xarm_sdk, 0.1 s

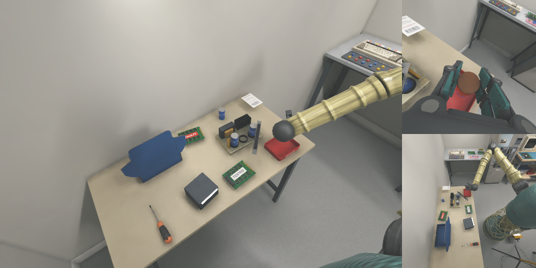R 573 -541 164, 21 -71 -67, -96 -27 -1, 39. Base. Camera 290 169 970, 53 -35 -77, -63 -77 -9
arm.set_servo_cartesian([573.1, -540.8, 163.6, -179.0, -48.1, -74.9])
arm.set_gripper_position(292)
base.move(0.0, 0.0, 0.0)

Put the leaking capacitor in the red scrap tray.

arm.set_servo_cartesian([570.2, -541.7, 124.0, -179.0, -48.0, -72.9])
arm.set_gripper_position(1)
